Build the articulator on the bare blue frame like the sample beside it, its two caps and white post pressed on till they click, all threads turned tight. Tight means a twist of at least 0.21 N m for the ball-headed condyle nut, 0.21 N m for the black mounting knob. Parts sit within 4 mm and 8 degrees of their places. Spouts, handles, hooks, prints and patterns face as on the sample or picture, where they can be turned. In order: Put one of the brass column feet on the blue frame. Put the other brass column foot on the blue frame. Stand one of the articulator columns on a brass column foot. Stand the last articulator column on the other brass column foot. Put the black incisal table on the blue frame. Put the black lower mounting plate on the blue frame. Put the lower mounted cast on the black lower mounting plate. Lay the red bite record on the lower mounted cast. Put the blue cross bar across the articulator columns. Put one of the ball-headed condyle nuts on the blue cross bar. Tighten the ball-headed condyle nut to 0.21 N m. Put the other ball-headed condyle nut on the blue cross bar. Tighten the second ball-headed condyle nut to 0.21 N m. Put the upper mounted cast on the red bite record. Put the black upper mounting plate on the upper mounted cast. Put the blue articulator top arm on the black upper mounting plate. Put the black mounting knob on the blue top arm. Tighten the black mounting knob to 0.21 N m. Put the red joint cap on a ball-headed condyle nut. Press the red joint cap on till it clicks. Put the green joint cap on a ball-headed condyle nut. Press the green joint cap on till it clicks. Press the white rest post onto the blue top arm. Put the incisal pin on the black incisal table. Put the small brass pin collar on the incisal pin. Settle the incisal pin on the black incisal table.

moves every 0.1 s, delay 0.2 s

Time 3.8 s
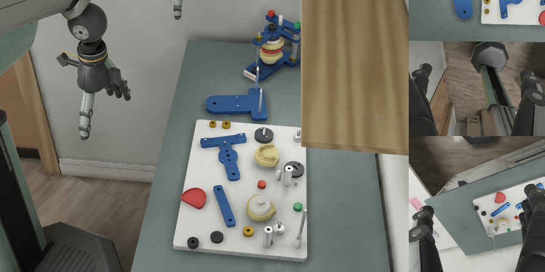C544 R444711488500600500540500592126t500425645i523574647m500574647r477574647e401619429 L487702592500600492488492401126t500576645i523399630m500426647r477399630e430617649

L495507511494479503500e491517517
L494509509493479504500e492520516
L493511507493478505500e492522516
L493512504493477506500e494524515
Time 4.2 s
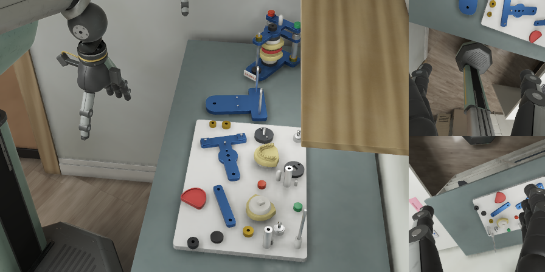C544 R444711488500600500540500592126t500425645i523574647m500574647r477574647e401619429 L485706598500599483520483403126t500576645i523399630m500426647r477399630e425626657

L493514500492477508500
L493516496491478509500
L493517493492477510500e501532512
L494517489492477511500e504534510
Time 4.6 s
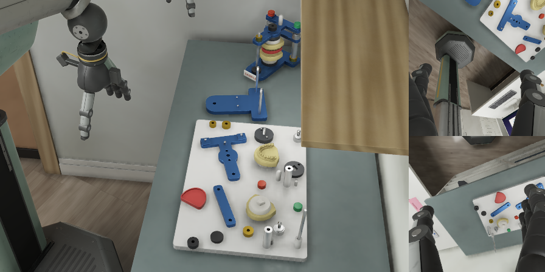C544 R444711488500600500540500592126t500425645i523574647m500574647r477574647e401619429 L483712599498595470553476419126t500576645i523399630m500426647r477399630e423637664

L494518484492478512500e507534507
L495517480493479513500e510533504
L496517476494479514500e513534502
L496516473495480515500e517534498
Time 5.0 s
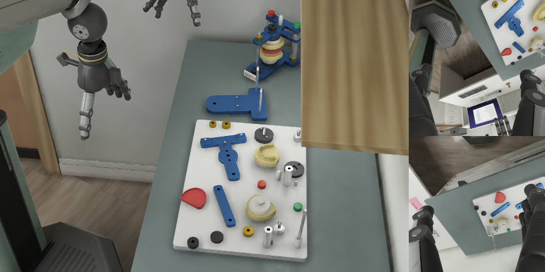C544 R444711488500600500540500592126t500425645i523574647m500574647r477574647e401619429 L481720593493590457581480445126t500576645i523399630m500426647r477399630e425651667

L496515470497481516500e521530495
L496513469498482516500e523526492
L496512467499483516500e524525489
L496509465501484515500e526522487
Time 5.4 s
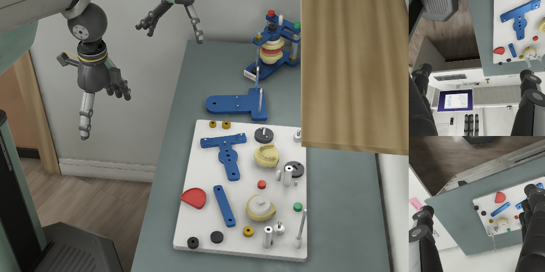C544 R444711488500600500540500592126t500425645i523574647m500574647r477574647e401619429 L480727581487585449596498472126t500576645i523399630m500426647r477399630e433664665

Re501499501 L494508465503485515500e528516484
L495506466505486514500e529509482
L495505467506486514500e531506480
L495504470508487513500e530500478
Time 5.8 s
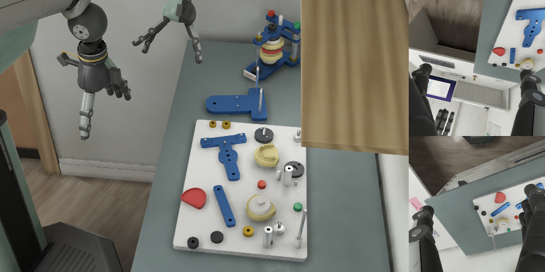C544 R444711488500600500540500592126t500425645i523574647m500574647r477574647e401619429 L478731566480582447598521496126t500576645i523399630m500426647r477399630e444671659

L495504473509487511500e528497478
L496502477511487509500e526492477
R498499500 L497502481512487508500e524488476
L499501484512487506500e522486477
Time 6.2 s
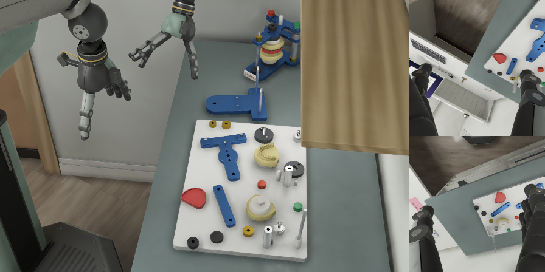C544 R444711487500600500540500592126t500425645i523574647m500574647r477574647e401618429 L477733554474584453591538519126t500576645i523399630m500426647r477399630e456670649

L500500487513487504500e521483478
L501500491513486503500e517481477
L503499495513486502500e514477478
L505499498513486500500e512476480
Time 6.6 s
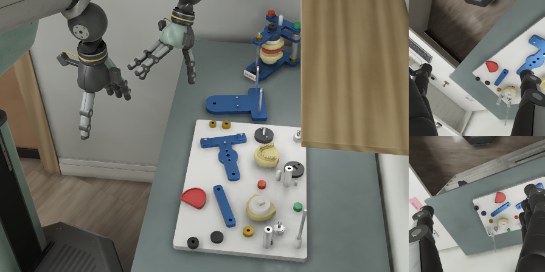C544 R444711488500600500540500592126t500425645i523574647m500574647r477574647e401618430 L477734548475590464581539543126t500576645i523399630m500426647r477399630e464662639

L507497501513486498500e510476480
L508496503512486498500e508476481
L509496505511486497500e505476483
L509495506510487496500e504479483
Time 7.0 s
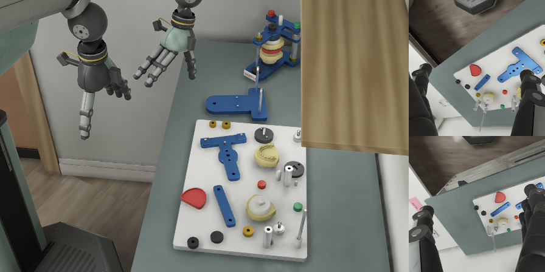C544 R444711488500600500540500592126t500425645i523574647m500574647r477574647e401618430 L480734548482596478569529566126t500576645i523399630m500426647r477399630e468652632

L509494507510488496500e503479485
L509494508509489496500e502481486
L509494508507489495500e500482487
L508494507506490496500e499483490
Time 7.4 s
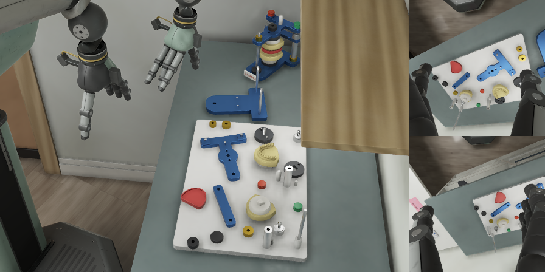C544 R444711488500600500540500592126t500425645i523574647m500574647r477574647e401618430 L485732551490599489555514582126t500576645i523399630m500426647r477399630e468643626

L506494507505492496500e499485491
L505494506504493496500e499488492
L504495505503495497500e499491493
L503496504503496498500
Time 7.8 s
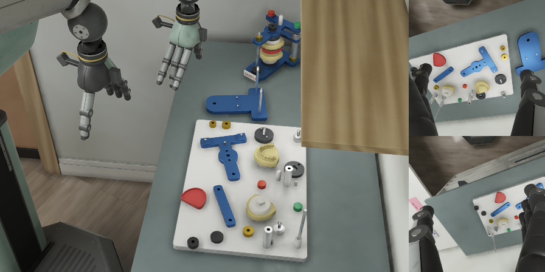C544 R444711488500600500540500592126t500425645i523574647m500574647r477574647e401618430 L489730554497600497544504590126t500576645i523399630m500426647r477399630e467636623

hold
L500499500
L499499500
hold
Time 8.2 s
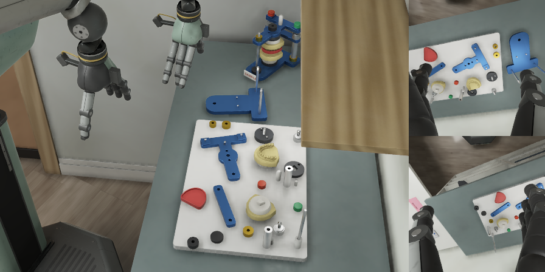C544 R444711488500600500540500592126t500425645i523574647m500574647r477574647e401618430 L491729556500600500539500592126t500576645i523399630m500426647r477399630e467635622

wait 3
L498499499
L497498499
hold
L498499499
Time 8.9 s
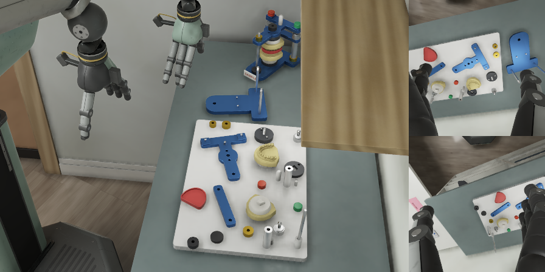C544 R444711488500600500540500592126t500425645i523574647m500574647r477574647e401618430 L491729556500600500539500592126t500576645i523399630m500426647r477399630e467634622

hold
hold
B501499502
B507492509
B516482522
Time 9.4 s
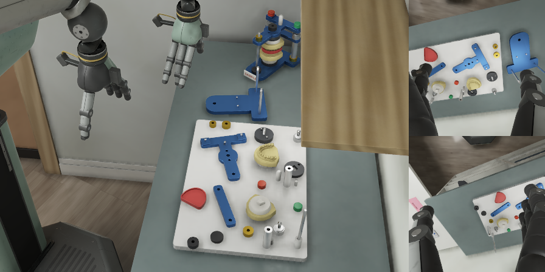C544 R444711488500600500540500592126t500425645i523574647m500574647r477574647e401618430 L491729556500600500539500592126t500576645i523399630m500426647r477399630e467634622

B525472535
B533464545
B538458551
B540456554
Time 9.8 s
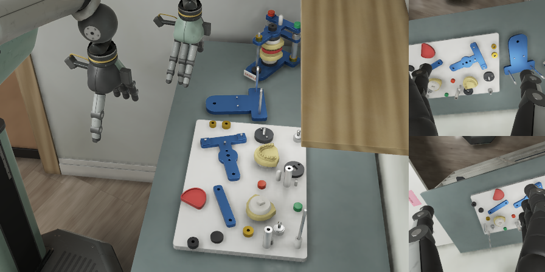C544 R454711483500600500531500595126t500425645i523574647m500574647r477574647e416619420 L493729555500600500530500595126t500576645i523399630m500426647r477399630e464634618

B539458554
B536462549
B529469540
B520478528
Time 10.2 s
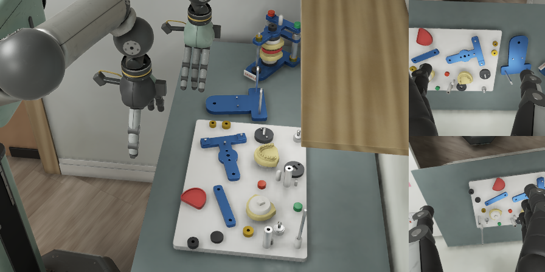C544 R471711475500600501515500599126t500425645i523574647m500574647r477574647e444618409 L499729552500600500515500599126t500576645i523399630m500426647r477399630e459635612

B509490514
hold
hold
hold
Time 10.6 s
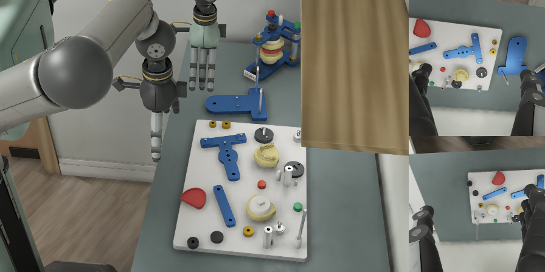C544 R477711473500600500510500600126t500425645i523574647m500574647r477574647e454618406 L501729553500600500509500600126t500576645i523399630m500426647r477399630e457634610

hold
hold
hold
hold
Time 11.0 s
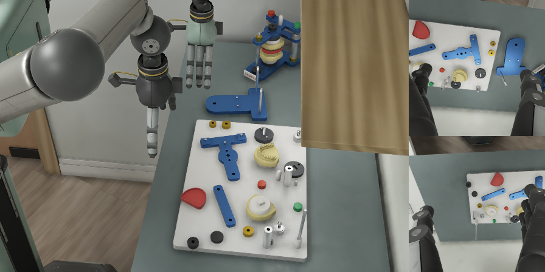C544 R477711475500600500510500600126t500425645i523574647m500574647r477574647e453618406 L500729554500600500509500600126t500576645i523399630m500426647r477399630e457635609

hold
hold
R497499499
R494500493
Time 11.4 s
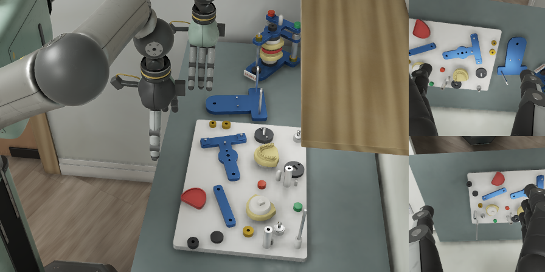C544 R477711474500600500510500600126t500425645i523574647m500574647r477574647e453618406 L500729553500600500509500600126t500576645i523399630m500426647r477399630e457634609

R490500486
R483499478
R477499472
R474499470
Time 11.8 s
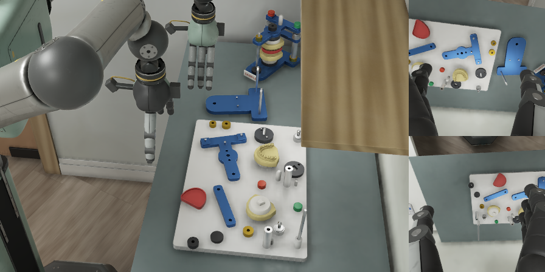C544 R473711470500600500510500600126t500425645i523574647m500574647r477574647e451619400 L500729554500600500509500600126t500576645i523399630m500426647r477399630e457634609

R474499471
R479500477e483501478
R486500484
R493500492
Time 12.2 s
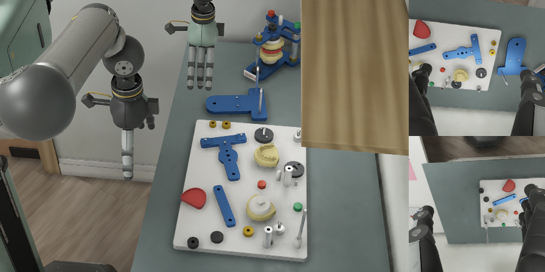C544 R463711458500600501510499600126t500425645i523574647m500574647r477574647e443620388 L500729553500600500509500600126t500576645i523399630m500426647r477399630e457635610

hold
hold
hold
hold
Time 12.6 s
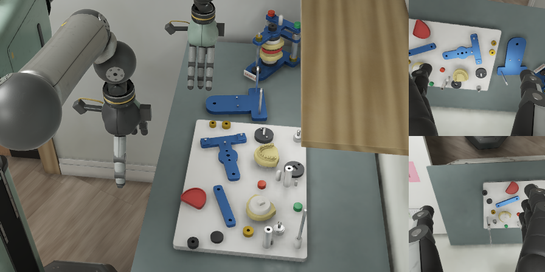C544 R461711456500600500510500600126t500425645i523574647m500574647r477574647e441620386 L500729553500600500509500600126t500576645i523399630m500426647r477399630e457635609

hold
R497498499
hold
R498499499
hold
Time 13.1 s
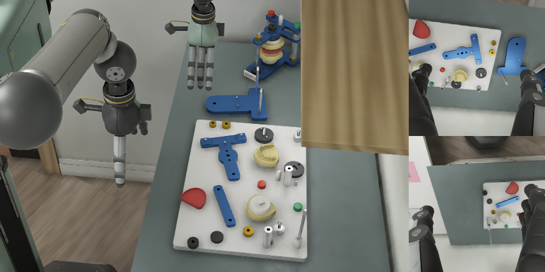C544 R461711456500600500510500600126t500425645i523574647m500574647r477574647e441620386 L500729553500600500509500600126t500576645i523399630m500426647r477399630e457635609

hold
L501505502500506500500t500498500m500502500
L503511504500514500500t500495500m500505500
L506518507500523500500t500492500m500508500
L508524509500530500500t500490500m500510500
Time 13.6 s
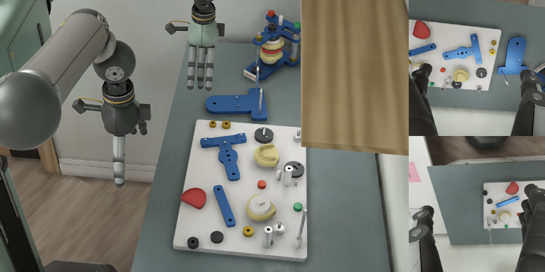C544 R461711455500600500510500600126t500425645i523574647m500574647r477574647e441620386 L501731554500600500516500599126t500574645i523399630m500427647r477399630e458636609

L509529510500537500500t500490500m500510500
L509530511500542499500t500491500m500511500e508517500
L510530511499545499500t500493500m500511500e507523503
L509529510499545500500t500494500m500511500e508525501
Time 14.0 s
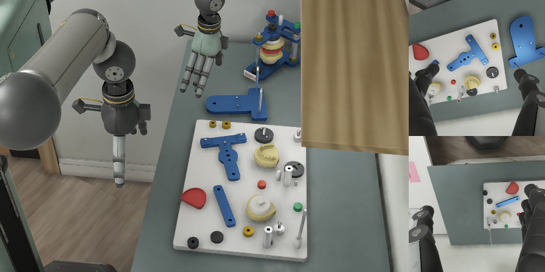C544 R461711456500600500510500600126t500425645i523574647m500574647r477574647e441620386 L505742558499600500560500580106t500563646i523399630m500440647r477399630e461641609

L509529510500546500500t500494499m500511500e508525500
L509528510500546499500t500493499m500511500e507521499
L509528510500546499500t500492499m500511500e506521499
L509528510499546500500t500492500m500512500e506522498
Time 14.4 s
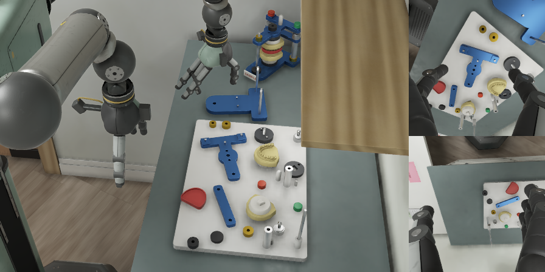C544 R461711456500600500510500600126t500425645i523574647m500574647r477574647e441620386 L510755563499600500597501524085t500556645i523399630m500453647r477399630e463651610

L509530511499546500500t500491500m500512500e506520497
L510530511500545499500t500491500m500511500e507521495
L509530510500540499500t500491500m500505500e507521494
L508528508500534500500t500491500m500504500
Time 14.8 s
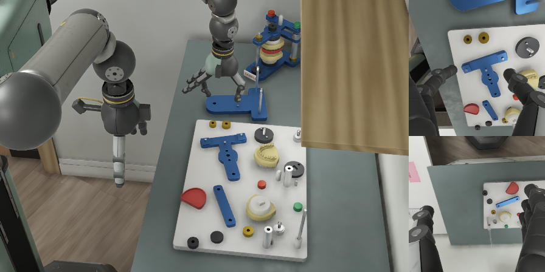C544 R461711456500600500510500600126t500425645i523574647m500574647r477574647e441620386 L514768567500600499590500457063t500547645i523399630m500467647r477399630e466660609

L505523505500524500500t500490500
L502517502500515499500t500489500e504512495
L499509501500507499500t500495499i500499499m500509498r500499499e502508499
Lt500483496i500502501m500527490r500502501e501504500
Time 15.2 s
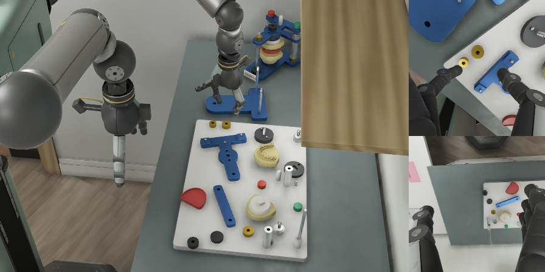C544 R461711456500600500510500600126t500425645i523574647m500574647r477574647e441620386 L518780570499600500563500422048t500537645i523399630m500472647r477399630e468666606

Lt500498500i500499499m500499500r500499499
Lt500499500i500497497r500497497
Lt500503501i500497498m500485504r500497498
L499500499i500496496r500496496
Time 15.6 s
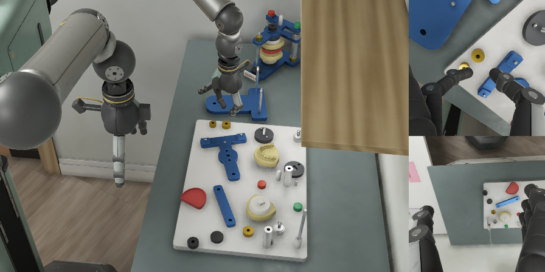C544 R461711456500600500510500600126t500425645i523574647m500574647r477574647e441620386 L518782571500600500560500420026t500527644i523401633m500483644r477401633e468667607

L499504499i500497497r500497497
L499510499i500498498r500498498
L499517498499501499500
L500521498
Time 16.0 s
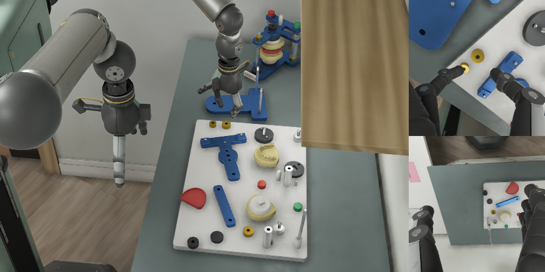C544 R461711456500600500510500600126t500425645i523574647m500574647r477574647e441620386 L518783571500600500560500420039t500529644i523398629m500473646r477398629e468668606

L499521500
L499519500
L499514499
L498509500
